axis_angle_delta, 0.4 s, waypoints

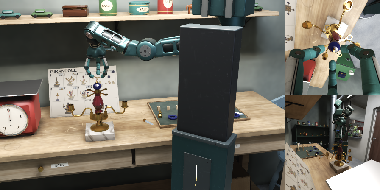R -52 600 333, 1 2 -100, -84 -55 -2, 41, tips 0 -29 153, 26 15 152, -25 14 153. Base. Camera -1200 -398 761, 79 51 -34, 53 -85 -1

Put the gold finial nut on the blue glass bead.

position: 10.4 -0.6 -3.1; rotation: 0.11 0.08 -0.99 17.2; gripper: 4.0; thumb: 0.0 0.0 0.0; index: -0.1 0.0 0.0; middle: 0.0 0.0 0.0
base: 0.0 0.0 0.0
